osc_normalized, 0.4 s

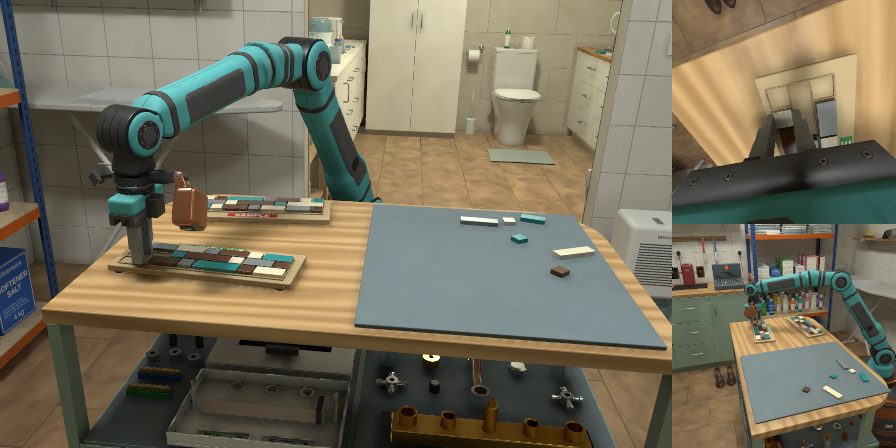R 698 -609 31, 0 0 -100, -90 44 0, 24. Camera 1755 -537 492, -90 25 -37, 26 97 2

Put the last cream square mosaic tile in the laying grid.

[0.001, -0.002, -0.003, 0.000, 0.000, 0.000, 0.35]
